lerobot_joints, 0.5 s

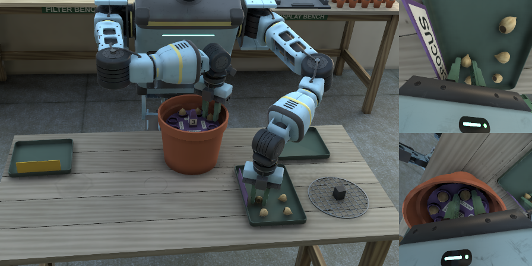R joints 117 2 -90 110 -90 90 144, 333 62 915, -1 -1 -100, 59 80 -2, 28. L joints 111 26 -105 73 -90 71 27, 595 180 779, 0 0 -100, 35 94 0, 23. Torso joints 396. Base. Camera 1642 -188 1780, -81 13 -58, 13 99 5
{"right_j1.pos": 117.4, "right_j2.pos": 2.4, "right_j3.pos": -90.4, "right_j4.pos": 110.2, "right_j5.pos": -89.6, "right_j6.pos": 90.4, "right_j7.pos": 144.2, "right_grip.pos": 25, "left_j1.pos": 111.5, "left_j2.pos": 26.5, "left_j3.pos": -105.0, "left_j4.pos": 73.0, "left_j5.pos": -90.3, "left_j6.pos": 71.1, "left_j7.pos": 27.1, "left_grip.pos": 21, "t1.pos": 395.5, "forward.pos": 0.0, "left.pos": 0.0, "turn_left.pos": 0.0}

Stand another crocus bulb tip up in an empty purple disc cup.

{"right_j1.pos": 119.0, "right_j2.pos": 2.7, "right_j3.pos": -88.2, "right_j4.pos": 110.4, "right_j5.pos": -87.6, "right_j6.pos": 91.5, "right_j7.pos": 143.9, "right_grip.pos": 25, "left_j1.pos": 113.1, "left_j2.pos": 27.6, "left_j3.pos": -104.0, "left_j4.pos": 74.9, "left_j5.pos": -89.2, "left_j6.pos": 72.5, "left_j7.pos": 28.3, "left_grip.pos": 18, "t1.pos": 395.6, "forward.pos": -0.2, "left.pos": -0.1, "turn_left.pos": 0.0}
